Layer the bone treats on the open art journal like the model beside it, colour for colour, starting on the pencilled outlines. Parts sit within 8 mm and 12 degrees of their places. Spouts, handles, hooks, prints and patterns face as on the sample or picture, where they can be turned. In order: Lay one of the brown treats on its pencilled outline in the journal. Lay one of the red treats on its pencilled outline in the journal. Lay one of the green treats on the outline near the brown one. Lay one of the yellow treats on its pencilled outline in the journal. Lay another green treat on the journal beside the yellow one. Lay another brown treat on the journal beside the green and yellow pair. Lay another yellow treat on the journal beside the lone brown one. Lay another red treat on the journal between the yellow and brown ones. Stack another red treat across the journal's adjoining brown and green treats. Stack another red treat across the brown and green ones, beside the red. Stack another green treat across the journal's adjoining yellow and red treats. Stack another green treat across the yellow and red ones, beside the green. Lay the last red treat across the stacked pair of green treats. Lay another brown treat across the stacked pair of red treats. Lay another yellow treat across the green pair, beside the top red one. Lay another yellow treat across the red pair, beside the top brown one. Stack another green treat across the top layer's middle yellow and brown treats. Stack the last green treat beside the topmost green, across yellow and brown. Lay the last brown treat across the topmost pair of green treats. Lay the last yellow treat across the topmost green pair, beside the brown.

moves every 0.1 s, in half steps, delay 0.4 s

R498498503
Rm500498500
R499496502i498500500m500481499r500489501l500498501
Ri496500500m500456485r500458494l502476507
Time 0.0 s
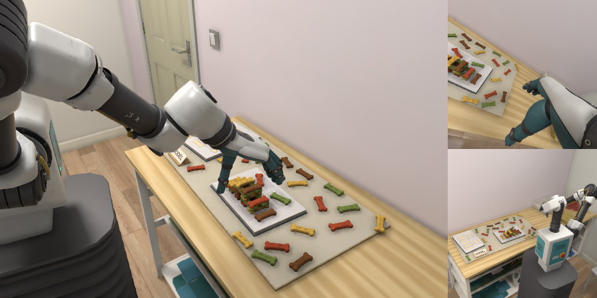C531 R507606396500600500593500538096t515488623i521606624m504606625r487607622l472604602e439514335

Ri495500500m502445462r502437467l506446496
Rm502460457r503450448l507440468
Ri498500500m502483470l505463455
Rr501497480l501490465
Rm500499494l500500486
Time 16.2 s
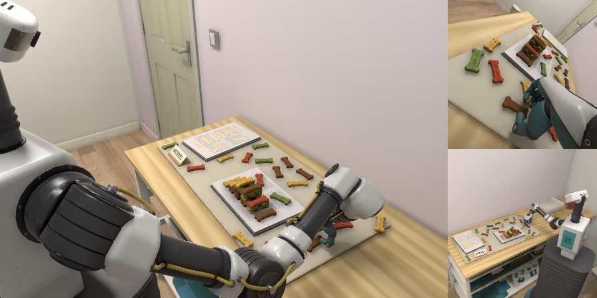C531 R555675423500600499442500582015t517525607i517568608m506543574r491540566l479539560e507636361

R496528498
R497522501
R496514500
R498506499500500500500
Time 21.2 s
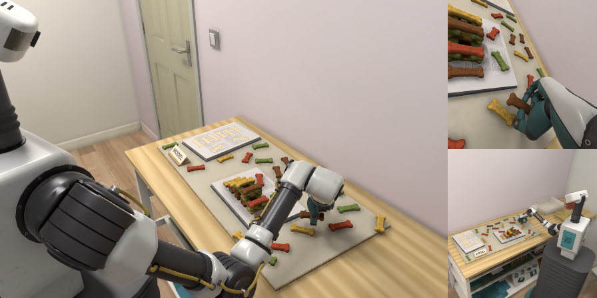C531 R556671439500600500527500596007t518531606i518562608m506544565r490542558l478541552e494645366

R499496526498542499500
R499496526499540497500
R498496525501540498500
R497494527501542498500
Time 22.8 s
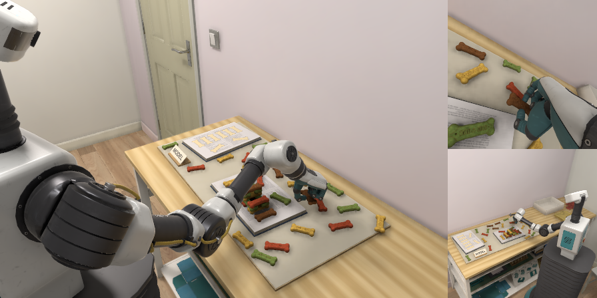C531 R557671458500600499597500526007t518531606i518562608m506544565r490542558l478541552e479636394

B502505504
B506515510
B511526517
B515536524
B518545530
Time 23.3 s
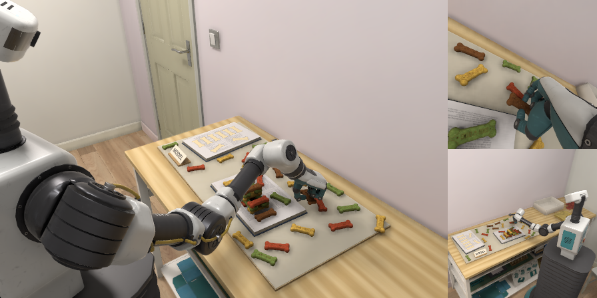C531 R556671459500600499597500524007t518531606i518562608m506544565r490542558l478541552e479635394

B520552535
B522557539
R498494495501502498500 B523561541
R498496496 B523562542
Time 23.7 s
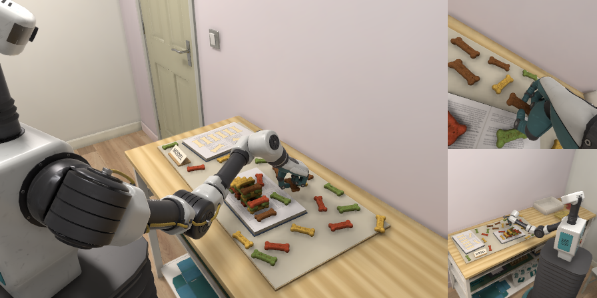C531 R544671479500600499595500530007t518531606i518562608m506544565r490542558l478541552e472635407

B523561542
R499494497500500500500t499501499i501495497 B522559541
B521554537
B519548532
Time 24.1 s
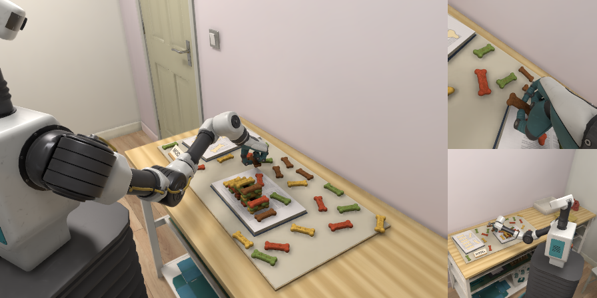C531 R515671516500600499592500540007t518531606i518562608m506544565r490542558l478541552e452635436

B516540527
B512531522
B508520515
B504510507
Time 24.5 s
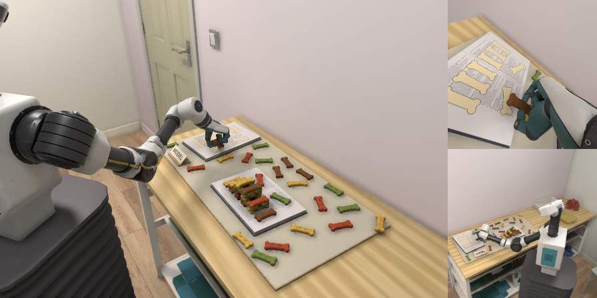C531 R481671550501600499586500551007t517531606i518562607m506544565r490542558l478541552e428636463

hold
hold
hold
hold
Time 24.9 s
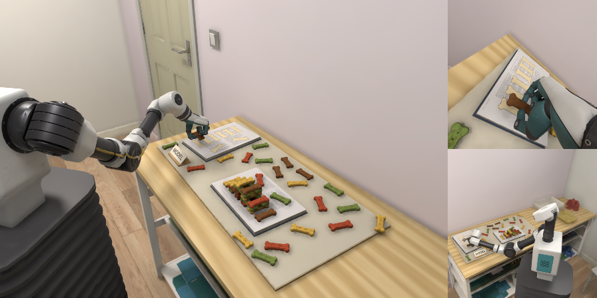C531 R463671565501600499583500555007t517531606i518562607m506544565r490542558l478541552e414636477

hold
hold
hold
hold
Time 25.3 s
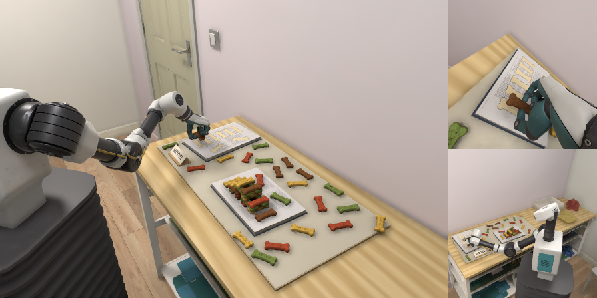C531 R464671564500600499583500555007t517531606i518562607m506544565r490542558l478541552e413636477

R494508497
R491520497501502501500
R491530497
R496528499
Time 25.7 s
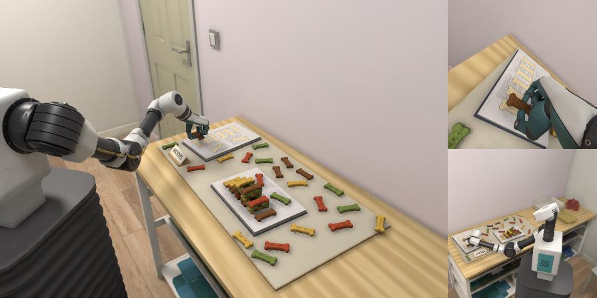C531 R464671564500600499583500555007t517531606i518562607m506544565r490542558l478541552e413635477

R496522499
R499512499
R499504499
R499500499
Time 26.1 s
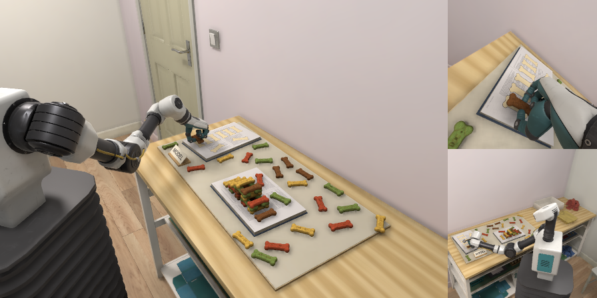C531 R463675564500600500584500555007t517531606i518562607m506544565r490542558l478541552e413636477

hold
hold
R497494497t500501500i501498499
R497492497500500497500t501500500i500499500
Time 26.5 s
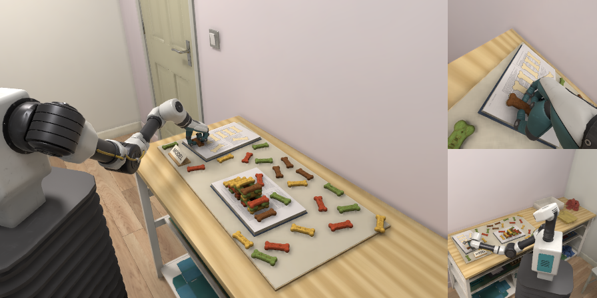C531 R463678564500600500584500555007t517531606i518562607m506544565r490542558l478541552e413637476

Rt500498500i500502500
R497494500t499495500i499504500
R497490500t499495501
R499484499t500497500i500503500m500500501r500499501l500499501
R507476490500502500500i500502500m500499505r500500503l501498503
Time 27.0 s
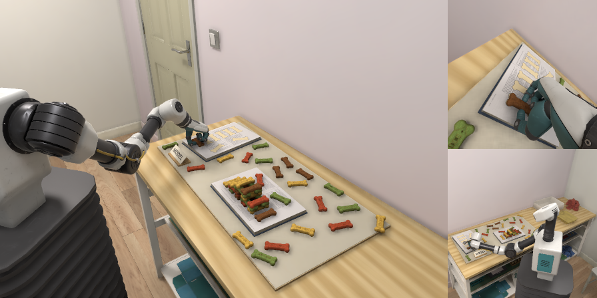C531 R463678564500600500584500555008t517531607i518562607m506544565r490542558l478541552e413637476

R518470478m500499507r500500504l501497503
R536468460500506500500m500500506r500500504l501499505
R554472444500508500500m500500504r500500503
R572478428500512500500
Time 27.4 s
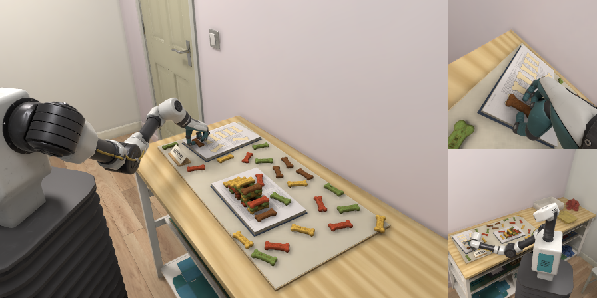C531 R463677564501600500584499555015t517526607i517566607m506544565r490542558l478541552e412637476

R582486418500512500500i500501500m500500502r500500502l500500502
R586490413500512500500
R585490412500512500500r500499501
R585490412500514500500r500499501
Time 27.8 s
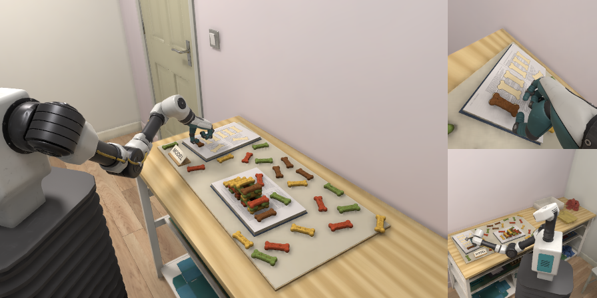C531 R469672558501600500586499552015t517526606i518567607m506544572r490542563l479539557e416640473

R586492413500514500500
R587494412500514500500r500499501
R586494413500512500500
R585496412499514499500
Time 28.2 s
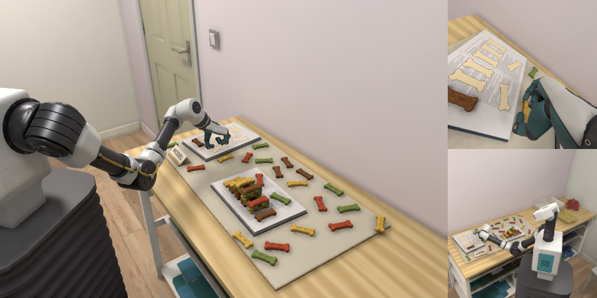C531 R486670541500600500589500545015t517526606i517568607m506543574r490542565l479539559e427645462

R586496413499514499500
R586498413500514500500
R586498413500512500500
R586500411500512500500
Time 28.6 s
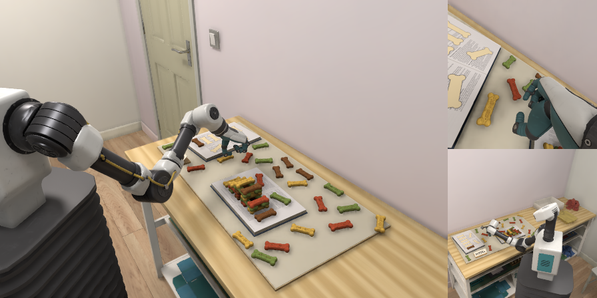C531 R504670524500600501593500536015t517526606i517568607m506544574r490540566l479539559e441647449

R586500411500512500500
R587500412500514500500
R586500413501514499500
R585502415500514497500
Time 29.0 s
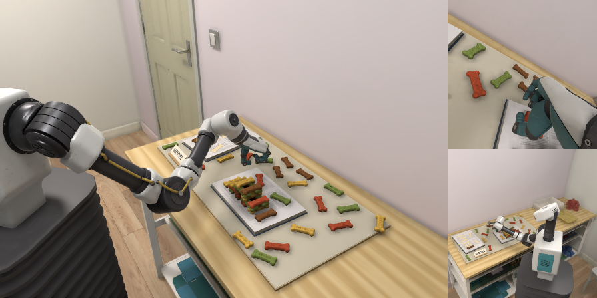C531 R521670508500600500596500528015t517526606i517568607m506544574r490540566l479539559e455644435

R585504412499512499500
R586506413500512500500
R585506415500512500500
R576506421501512499500
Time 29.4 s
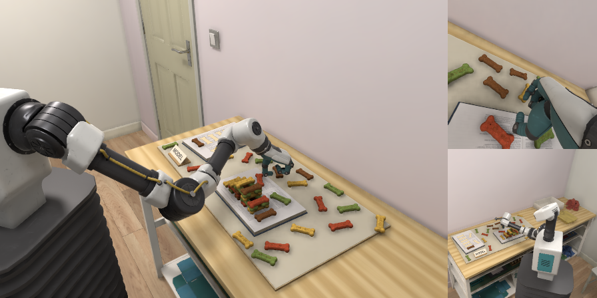C531 R539671490500600500598500519015t517526606i517568607m506544574r490540566l479539559e466636421

R565504432500512497500
R546502450
R528500468499504499500
R512496484
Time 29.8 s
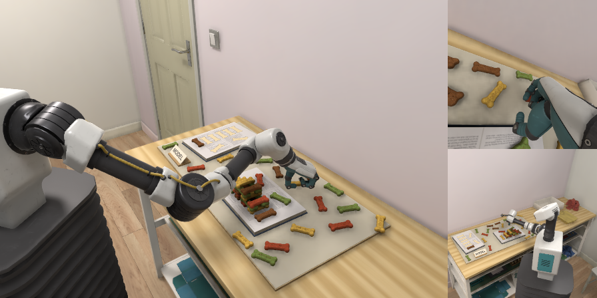C531 R556673474500600500599500511015t517526606i517568607m506544574r490540566l479539559e472628414

R501496493500502500500
hold
R496496499
hold
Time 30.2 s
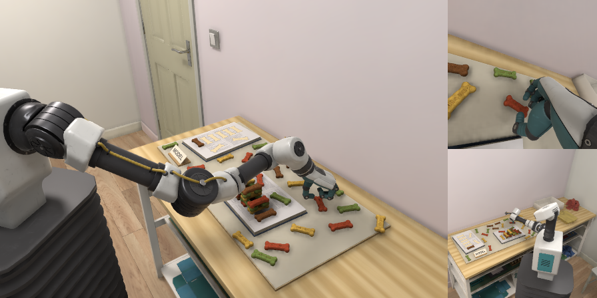C531 R566674463500600500600500505015t517526606i517568607m506544574r490540566l479539559e475624414

R497504500
R499516501
R499526504
R497530503
R497528500
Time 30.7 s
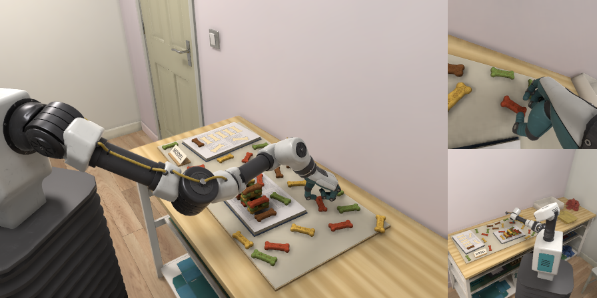C531 R567675463500600500600500504015t517526606i517568607m506544574r490540566l479539559e475624414

R497518497
R496510499
hold
hold
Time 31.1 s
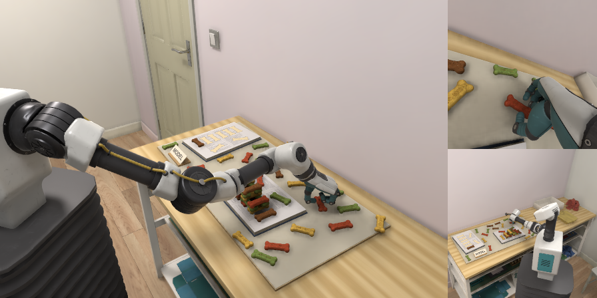C531 R567680463500600500600500504015t517526606i517568607m506544574r490540566l479539559e473626418

Rt501505500i500496501
hold
Ri500495500
Rt500502500i501495500
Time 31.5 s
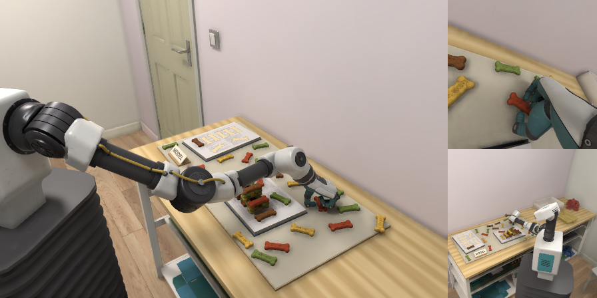C531 R568682463500600500600500504015t517526606i517568607m506544574r490540566l479539559e473627420

Ri501495500
Rt500501500i501495500
Rt500498500i500499500
Rt500501499i500498499m500500498r500500498l500501498
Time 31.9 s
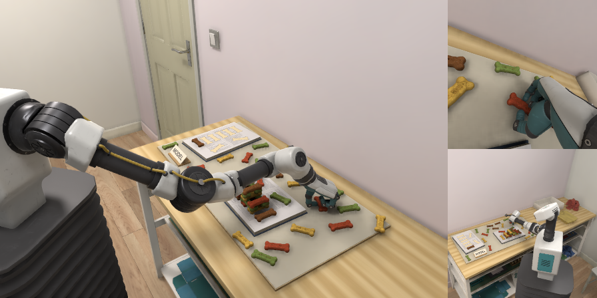C531 R568682463501600500600499504010t518530606i517566608m506544574r490540566l479539559e473627420

Ri500498499m500500497r500500497l501500497
Rt500503499i500496499m500500497r500500497l501501497
Rt500503499m500500497r500500497l501501498
Rm500500497r500500497l500500498
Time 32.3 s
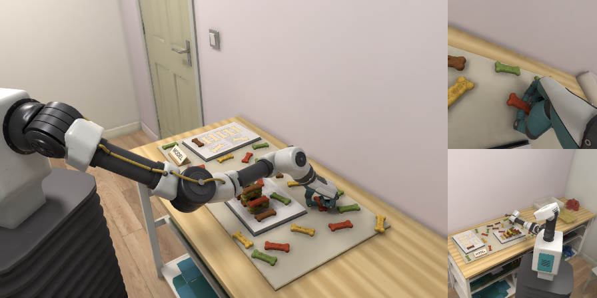C531 R568682463501600500600499504009t518530606i518563607m506544574r490540566l479539559e473627420

Rm500500497l500500498
Rm500500497r500500497l500500498
R494498497i501496499m500500497l500501498
R494494497499500501500m500500497r500501498
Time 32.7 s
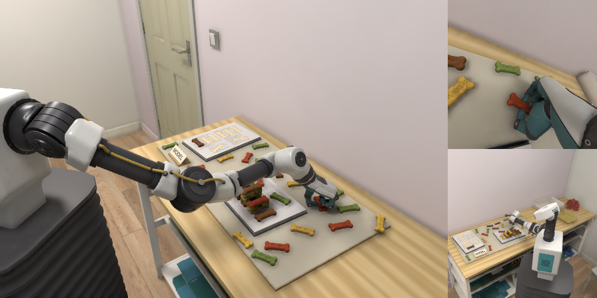C531 R568682463501600500600499504007t518531606i518563607m506544570r490540562l479540556e473627420

R496490499
R494486500499498501500
R492478506500494500500m500501499r500501499l500501499
R486470512500488500500
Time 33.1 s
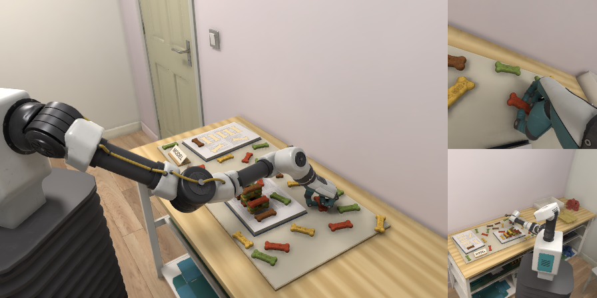C531 R568682463501600500600499504007t518531606i518563607m506544566r490540559l478540553e473627420

R475466523500480500500
R467468535500470500500
R460470545501462501500
R456474549501458501500
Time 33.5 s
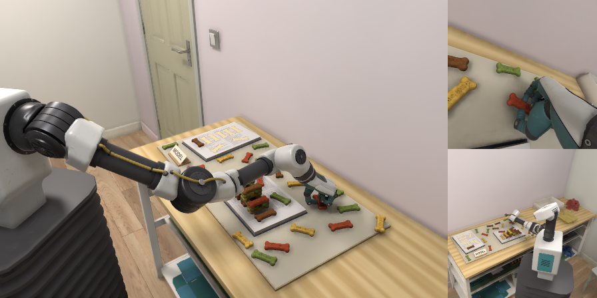C531 R567680464500600500600500507007t518531606i518562608m506544564r490541558l478541552e473627419

R454478550500458500500
R454482550500456500500
R456484552501456501500
R456484552501456501500
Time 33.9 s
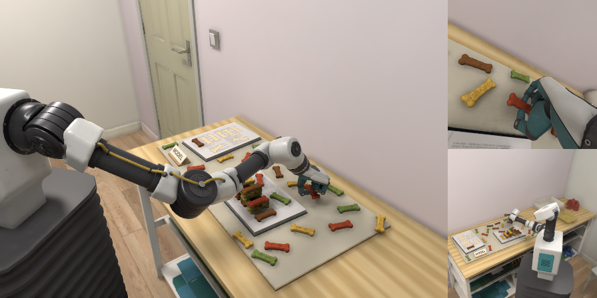C531 R561675471500600500596501528007t518532606i518562608m506545564r490542557l478542552e474625413

R454486550501458501500
R454488550500458500500
R454490550500458500500
R456490552500456500500
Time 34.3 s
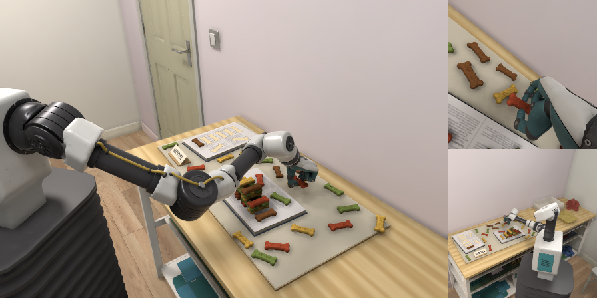C531 R553672482500600499584501554007t518532606i518562608m506545564r490542557l478542552e474625411

R456492552501456501500
R456496552501456501500
R458498546500460500500
R461498543500464500500
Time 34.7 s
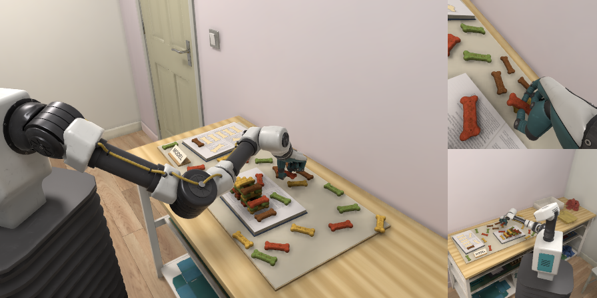C531 R544671492500600499565501576007t518532606i518562608m506545564r490542557l478542552e474626413

R467496535500470500500
R476498525500478500500
R485496513500488500500
hold
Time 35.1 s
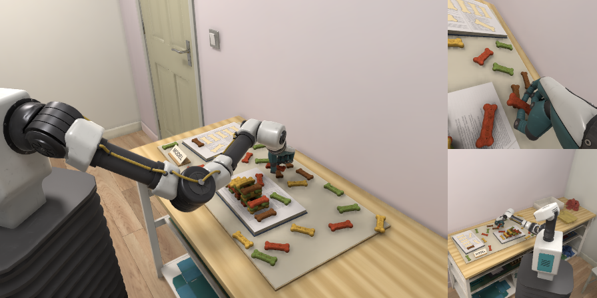C531 R536670502500600499541501591007t518532606i518562608m506545564r490542557l478542552e473627421

hold
R499496499
Rt501503499r500501500
hold
